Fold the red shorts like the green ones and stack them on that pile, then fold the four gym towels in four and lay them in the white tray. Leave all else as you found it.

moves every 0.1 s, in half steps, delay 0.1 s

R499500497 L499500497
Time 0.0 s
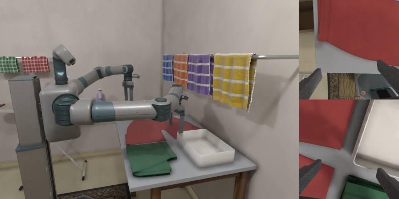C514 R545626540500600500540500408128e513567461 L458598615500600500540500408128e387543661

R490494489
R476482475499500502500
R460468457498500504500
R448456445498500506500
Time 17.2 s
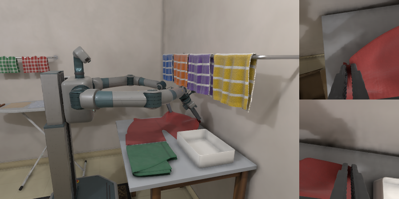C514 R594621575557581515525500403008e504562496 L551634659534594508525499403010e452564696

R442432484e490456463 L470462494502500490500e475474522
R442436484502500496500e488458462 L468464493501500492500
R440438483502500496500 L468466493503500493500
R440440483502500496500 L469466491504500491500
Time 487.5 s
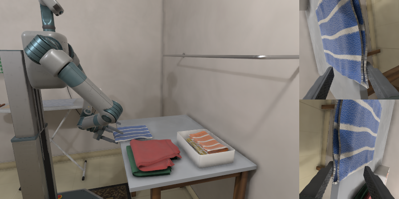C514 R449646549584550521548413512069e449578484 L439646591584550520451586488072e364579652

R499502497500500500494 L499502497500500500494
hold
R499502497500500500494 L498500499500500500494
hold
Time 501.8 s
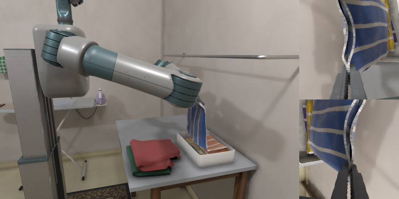C514 R570569483570571512570429512007e525530391 L563568526569571513430571487006e476539590

R511516505 L515518504
hold
R500502500
hold
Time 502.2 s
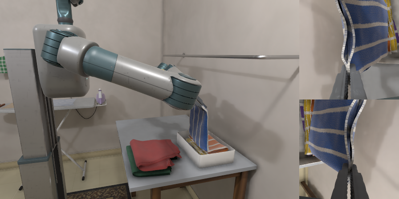C514 R574573484570571512570429512007e525531392 L567573527570571512430571488006e475540590

hold
hold
hold
hold
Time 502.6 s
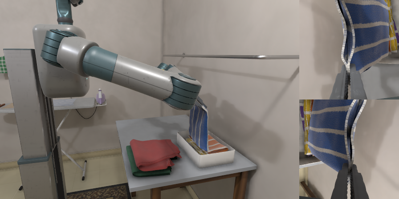C514 R574573484570571512570429512007e525531391 L567573527570571512430571488006e475540590

hold
hold
hold
hold
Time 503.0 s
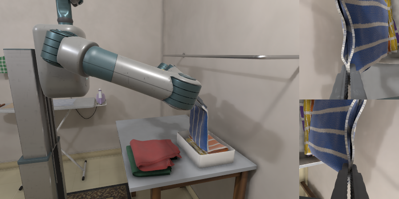C514 R574573484570571512570429512007e525531391 L567573527570571512430571488006e475540590

hold
hold
hold
hold
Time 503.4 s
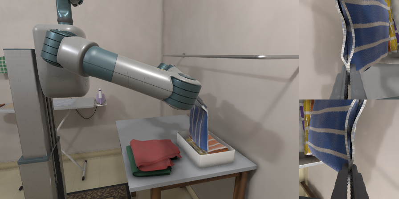C514 R574573484570571512570429512007e525531391 L567573527570571512430571488006e475540590

hold
hold
hold
hold
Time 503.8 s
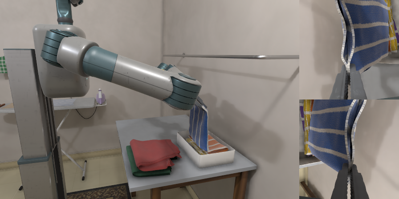C514 R574573484570571512570429512007e525531391 L567573527570571512430571488006e475540590

hold
hold
hold
hold
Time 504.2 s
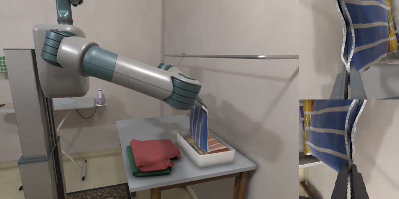C514 R574573484570571512570429512007e525531391 L567573527570571512430571488006e475540590

hold
hold
hold
hold
